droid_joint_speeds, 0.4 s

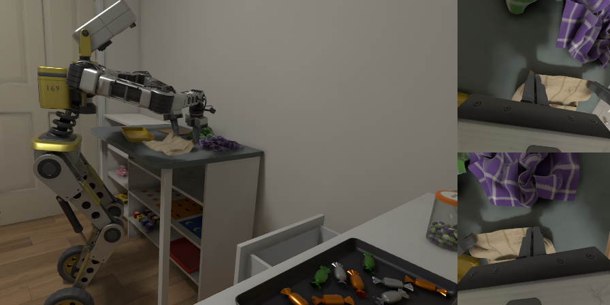R joints 76 24 -79 80 80 -80 28, 524 -55 853, 9 22 -97, 46 -87 -16, 2. L joints 89 36 -99 109 75 -70 100, 453 91 854, 23 -13 -96, 40 -89 21, 2. Torso joints 356. Base. Camera 191 -1490 1142, 32 92 -23, 95 -31 7

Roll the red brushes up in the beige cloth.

[0.05, 0.53, 0.02, 0.96, -0.27, 0.25, 0.44, 0.95, 0.25, -0.13, -0.05, 0.58, -0.42, -0.35, 0.69, 1.00, -0.001, 0.000, 0.000, 0.000]
